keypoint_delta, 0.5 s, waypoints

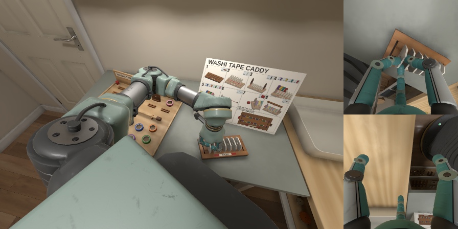R 535 443 -178, 0 100 0, -75 0 66, 142, tips 0 -82 147, 71 41 147, -71 41 147. L 166 536 256, 13 99 -1, 44 -5 89, 10, tips 0 15 146, 6 -4 144, -14 -8 147. Base. Head 42 52. Camera 593, 0 78 62, 100 0 0

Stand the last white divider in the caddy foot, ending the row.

R500500500500499500500500500 L499500500507499513494501487t500507501i509495500m495497500 B500500500 E499500
